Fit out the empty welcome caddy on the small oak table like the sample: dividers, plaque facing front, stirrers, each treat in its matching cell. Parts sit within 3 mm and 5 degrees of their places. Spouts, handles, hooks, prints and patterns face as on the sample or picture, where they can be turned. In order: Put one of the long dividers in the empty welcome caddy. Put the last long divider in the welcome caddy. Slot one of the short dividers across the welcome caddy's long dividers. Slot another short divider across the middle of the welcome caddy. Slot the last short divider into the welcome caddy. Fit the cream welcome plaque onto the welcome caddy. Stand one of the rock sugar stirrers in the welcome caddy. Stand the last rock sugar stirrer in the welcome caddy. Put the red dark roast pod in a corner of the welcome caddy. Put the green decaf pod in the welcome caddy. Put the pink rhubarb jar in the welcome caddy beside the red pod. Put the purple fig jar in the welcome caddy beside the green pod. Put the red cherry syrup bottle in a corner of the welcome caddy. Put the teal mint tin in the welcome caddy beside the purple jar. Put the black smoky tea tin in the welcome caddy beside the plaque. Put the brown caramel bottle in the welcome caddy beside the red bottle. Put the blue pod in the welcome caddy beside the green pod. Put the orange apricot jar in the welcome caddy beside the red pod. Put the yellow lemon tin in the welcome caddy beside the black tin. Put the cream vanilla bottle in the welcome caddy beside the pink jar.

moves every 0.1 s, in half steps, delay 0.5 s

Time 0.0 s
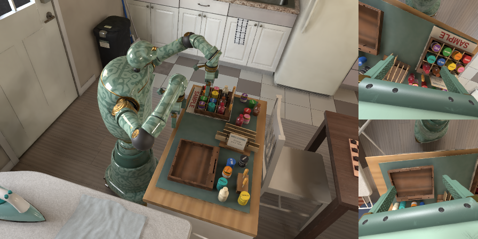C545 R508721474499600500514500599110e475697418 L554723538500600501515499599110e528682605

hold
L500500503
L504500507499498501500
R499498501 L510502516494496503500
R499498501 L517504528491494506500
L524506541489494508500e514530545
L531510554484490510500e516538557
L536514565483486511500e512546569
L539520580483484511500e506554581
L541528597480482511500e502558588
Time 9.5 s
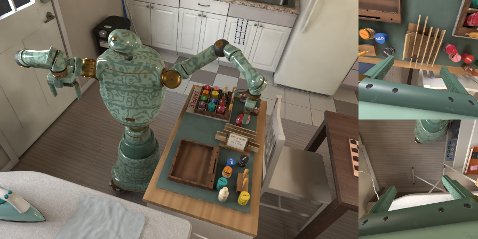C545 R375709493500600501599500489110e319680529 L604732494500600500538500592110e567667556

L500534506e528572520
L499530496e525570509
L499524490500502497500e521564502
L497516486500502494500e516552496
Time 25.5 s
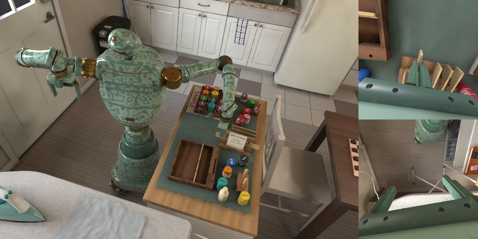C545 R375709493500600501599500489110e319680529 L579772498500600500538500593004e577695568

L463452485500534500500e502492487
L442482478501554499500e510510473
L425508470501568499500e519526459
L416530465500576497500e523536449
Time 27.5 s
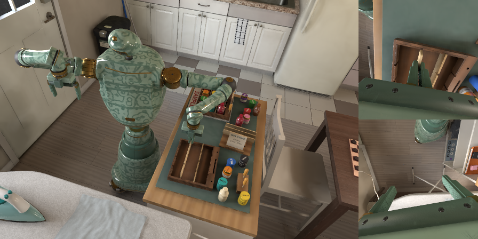C545 R375709493500600501599500489110e319680529 L533772480502600499596498473004e581710533

L501498501
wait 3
L500502500
L501506499500500503500
L503510500501500504500
L503510500
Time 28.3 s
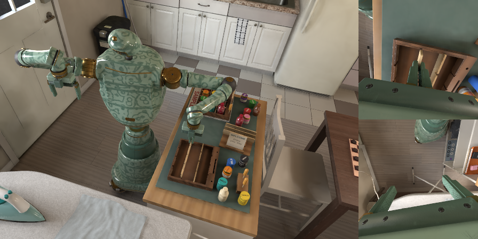C545 R375709493500600501599500489110e319680529 L533772480502600499596498473004e581710533

L501508501501500501500
L501506501
L500504503
hold
L499500501
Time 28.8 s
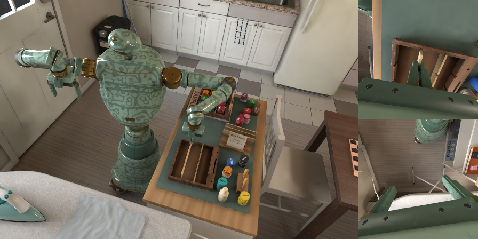C545 R375709493500600501599500489110e319680529 L534773479500600499596499473004e582710534

L497500500
L499502499
hold
hold
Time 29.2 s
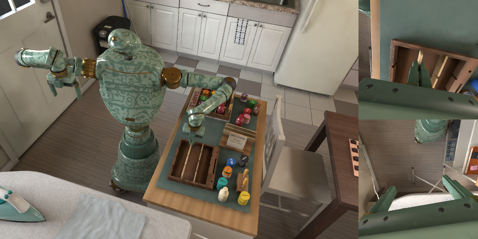C545 R375709493500600501599500489110e319680529 L534775480500600500596500473004e582710534

L501502501
L501506501
L501510501
L499518501
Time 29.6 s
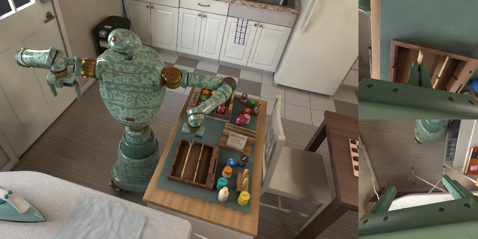C545 R375709493500600501599500489110e319680529 L534775479500600500596500474004e581710533

L500526500
L501528501
L501524501
L501516501
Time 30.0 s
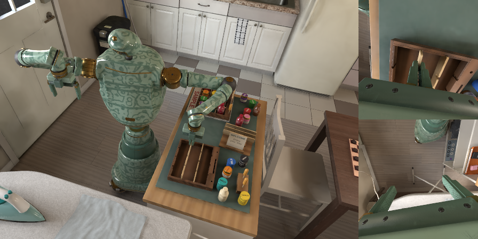C545 R375709493500600501599500489110e319680529 L534776480500600498596500473004e582710534

hold
hold
hold
L500504500504500499500
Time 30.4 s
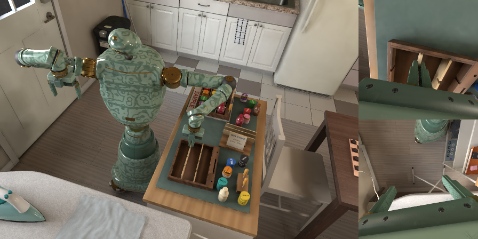C545 R375709493500600501599500489110e319680529 L534780480499600495596500474004e582710535

L500498500501500499500
L500494500
L500490500
L500486500503500500500
L501484501
L499484501503500500500
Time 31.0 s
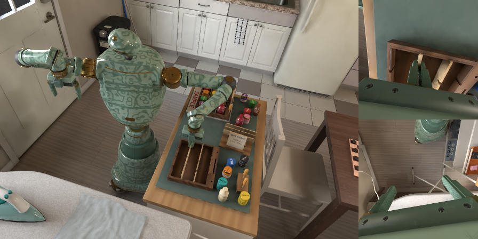C545 R375709493500600501599500489110e319680529 L534780480499600496596500474004e582710535

L499484501
L499484499503500500500
L501486499
L501490499501500499500
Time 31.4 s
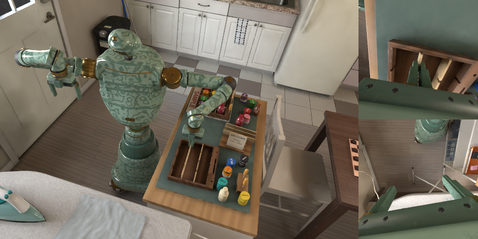C545 R375709493500600501599500489110e319680529 L534778480499600497596500474004e582709534

L500492500501500499500
hold
hold
hold
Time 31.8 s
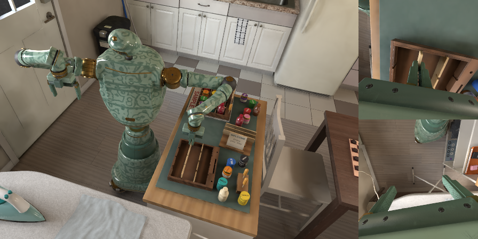C545 R375709493500600501599500489110e319680529 L534775480499600499596500474004e582710534

L501500501503500500500
hold
L500504500503500500500
L501506501
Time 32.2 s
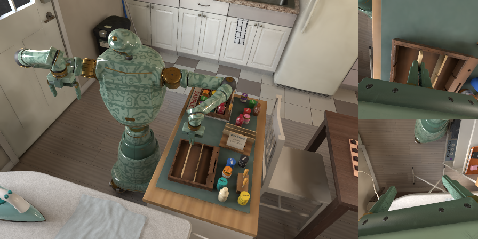C545 R375709493500600501599500489110e319680529 L534773479500600500596500474004e581710533

L501506501
hold
L499500501
L499500501
L497500500
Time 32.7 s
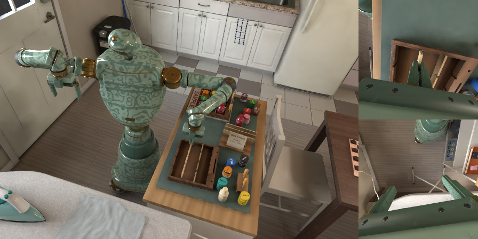C545 R375709493500600501599500489110e319680529 L534774479500600502596501474004e581710533

L499500499
L501500499
L503500500
L503500503
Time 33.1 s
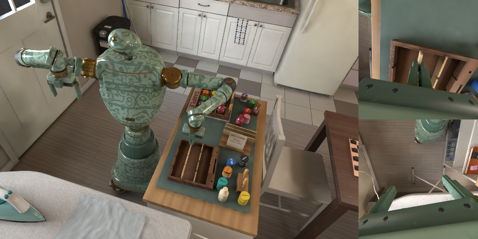C545 R375709493500600501599500489110e319680529 L534775480500600502596500474004e581710533

hold
L499500504
L496500501
L497500497
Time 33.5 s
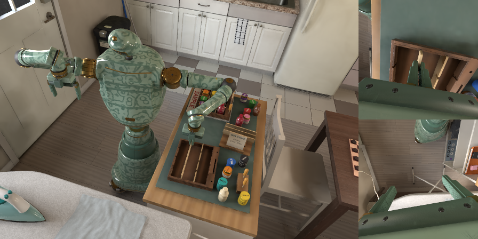C545 R375709493500600501599500489110e319680529 L534775479500600502596501474004e581711532

hold
L501500499
L503500500
hold
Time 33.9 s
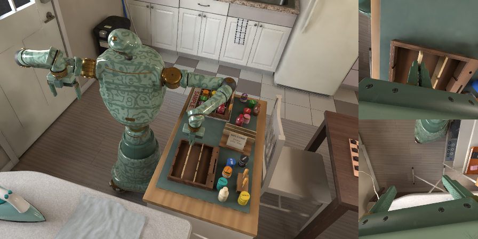C545 R375709493500600501599500489110e319680529 L534775480500600502596500474004e581710533

L500502503
hold
hold
hold
